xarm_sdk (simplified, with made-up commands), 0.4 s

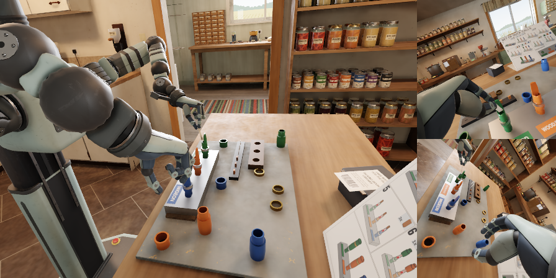R 563 -270 219, -2 1 -100, 58 81 0, 31, tips 12 18 104, 20 61 105, 5 62 105, -9 34 55. L 504 114 154, 31 -48 -82, -95 -9 -30, 0, tips 13 -33 104, 14 -43 105, 5 -37 56, -8 -35 50. Base. Camera 717 -566 460, -23 86 -45, 97 22 -8
right.set_servo_cartesian([562.5, -269.9, 218.7, 179.8, -1.2, 144.6])
right.set_gripper_position(329)
right.move_thumb(12.2, 17.7, 104.2)
right.move_index(20.0, 61.3, 104.9)
right.move_middle(5.4, 61.8, 104.9)
right.move_ring(-8.5, 33.9, 55.5)
left.set_servo_cartesian([504.4, 113.7, 153.9, -159.9, -29.2, -94.7])
left.set_gripper_position(0)
left.move_thumb(12.7, -33.0, 104.1)
left.move_index(14.3, -42.9, 105.2)
left.move_middle(5.2, -36.7, 56.2)
left.move_ring(-8.4, -34.9, 49.9)
base.move(0.0, 0.0, 0.0)

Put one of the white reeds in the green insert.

right.set_servo_cartesian([562.4, -270.1, 218.7, 179.8, -1.2, 144.6])
right.set_gripper_position(330)
right.move_thumb(12.4, 17.5, 104.2)
right.move_index(20.0, 60.5, 104.9)
right.move_middle(5.4, 61.8, 104.8)
right.move_ring(-8.5, 33.9, 55.6)
left.set_servo_cartesian([509.0, 113.7, 151.2, -162.5, -30.8, -91.4])
left.move_thumb(13.4, -37.7, 102.6)
left.move_index(15.1, -37.8, 103.4)
left.move_middle(5.2, -36.7, 56.1)
left.move_ring(-8.4, -35.0, 49.8)
base.move(0.1, 0.0, 0.0)
